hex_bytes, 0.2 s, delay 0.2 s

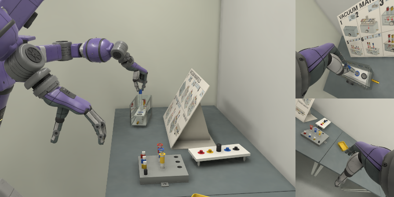R -181 298 740, 0 100 0, 100 0 6, 96, tips 15 -12 123, 21 106 124, 4 106 125, -13 107 122. L -41 354 1521, 0 100 0, -80 0 -59, 4, tips 15 -33 124, 16 -58 126, 6 -45 63, -10 -42 56. Base. Camera 537, 0 26 97, 100 2 0

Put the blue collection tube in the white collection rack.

8008008008008008000008008008008008008008008008008008008008017FE829800800800FFC800800800800800800800800800800800800800800800
